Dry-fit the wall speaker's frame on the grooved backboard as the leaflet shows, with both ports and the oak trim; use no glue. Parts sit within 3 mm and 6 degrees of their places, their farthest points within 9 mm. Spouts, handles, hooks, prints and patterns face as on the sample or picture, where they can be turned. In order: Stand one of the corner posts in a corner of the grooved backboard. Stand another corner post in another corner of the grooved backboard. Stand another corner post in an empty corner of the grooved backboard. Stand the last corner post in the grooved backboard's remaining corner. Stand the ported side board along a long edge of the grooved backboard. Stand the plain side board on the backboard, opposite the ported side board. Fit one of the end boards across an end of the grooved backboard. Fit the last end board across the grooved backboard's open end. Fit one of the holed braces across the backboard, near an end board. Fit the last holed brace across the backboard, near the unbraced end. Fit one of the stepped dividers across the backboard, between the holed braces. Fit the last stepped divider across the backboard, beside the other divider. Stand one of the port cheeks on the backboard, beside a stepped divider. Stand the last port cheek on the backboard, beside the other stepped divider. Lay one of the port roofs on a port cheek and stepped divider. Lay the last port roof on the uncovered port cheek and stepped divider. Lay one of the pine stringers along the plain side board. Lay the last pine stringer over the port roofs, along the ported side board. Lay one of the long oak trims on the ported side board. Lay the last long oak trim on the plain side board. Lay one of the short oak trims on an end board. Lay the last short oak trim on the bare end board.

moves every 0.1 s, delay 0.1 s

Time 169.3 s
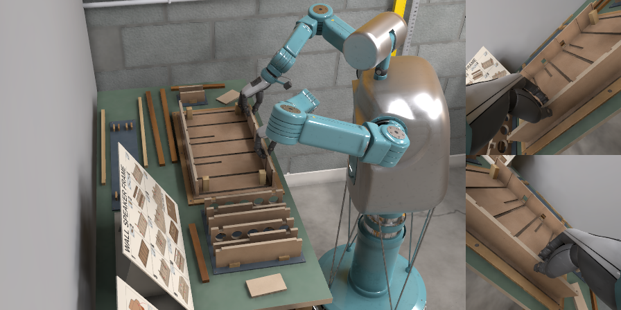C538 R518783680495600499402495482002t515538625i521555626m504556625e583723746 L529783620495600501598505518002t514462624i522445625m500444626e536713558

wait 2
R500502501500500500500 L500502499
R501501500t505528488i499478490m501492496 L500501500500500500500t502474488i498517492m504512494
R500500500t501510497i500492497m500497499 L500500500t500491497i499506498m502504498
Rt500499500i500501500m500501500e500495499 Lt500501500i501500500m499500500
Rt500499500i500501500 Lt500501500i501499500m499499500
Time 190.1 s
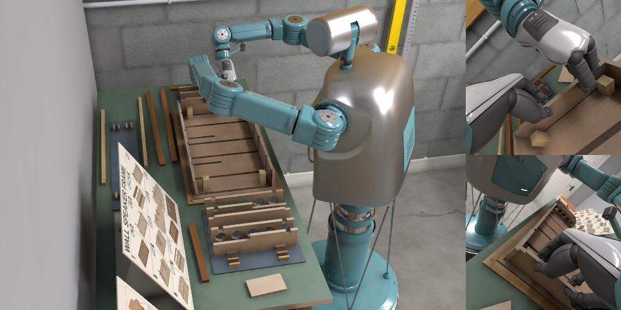C538 R500781703500600496517496402003t516538624i522555626m504556625e561731741 L476781699505600501514501401002t515462624i522444625m504444625e496723607

R502508500 L502508500
R502509501 L502508501
R502506500500500500500 L501505501
R501506500 L501505500
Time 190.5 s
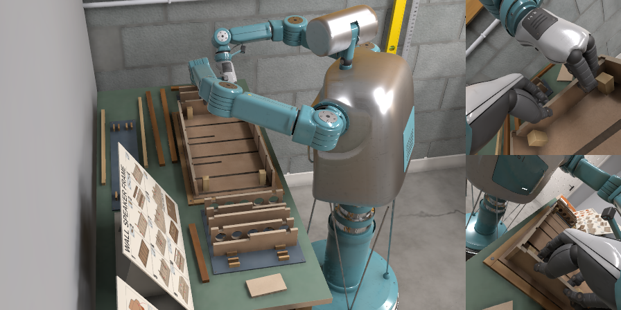C538 R500782703500600496517496402003t516538624i522555626m504556625e561732742 L477783699505600501514501401002t515462624i522444625m504444625e496724607

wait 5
R500503500 L501503500
R500500500500500500500t504527488i498481491m500492496 L500501500500500500500t502474489i498518492m501507497
Rt501509497i499493498m500497499 Lt500491497i499506498m500503499
R500500500t500499500i501500500m500501500 L500501500t500501500i501500500m500499500
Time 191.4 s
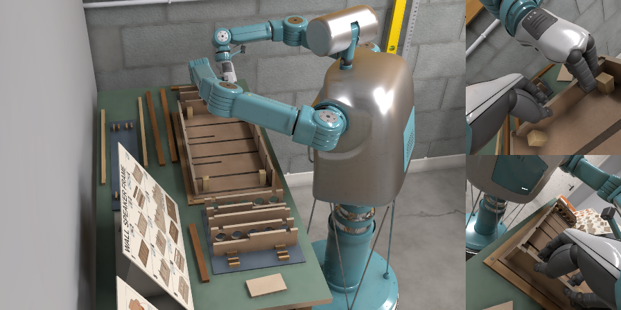C538 R500782703500600496517496402003t515537624i520555626m504556625e561732742 L477783699505600502514501401003t515462624i519444625m504444625e496724606

Ri501501500 Lt501501500i502499500m500499500
Rt500499500i501502500m500502500 L500501500t501501500i501498500m500498500
Rt500498500m500502500 Lt500502500i500498500m500498500
Rt500495499i501507499m500506499 Lt500506500i500495500m500495500
